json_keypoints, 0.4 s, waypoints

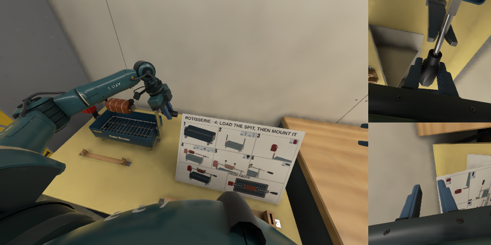R 429 -320 361, 75 14 -65, -63 -13 -76, 30. L 518 223 211, 12 -34 -93, 99 9 9, 27. Base. Head 18 44. Camera 107 25 594, 68 22 -69, 31 -95 0
{"right": {"points": [339.1, -337.1, 438.3, 444.7, -316.7, 379.8, 413.3, -323.0, 341.9]}, "left": {"points": [504.3, 263.6, 322.9, 541.5, 225.1, 213.0, 495.3, 220.9, 208.7]}, "base": [0.0, 0.0, 0.000], "head": [0.313, 0.768]}

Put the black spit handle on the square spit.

{"right": {"points": [339.3, -337.2, 438.5, 445.0, -316.8, 379.9, 413.5, -323.0, 342.1]}, "left": {"points": [505.4, 260.6, 322.2, 547.2, 223.5, 212.4, 491.0, 218.5, 207.3]}, "head": [0.312, 0.767]}
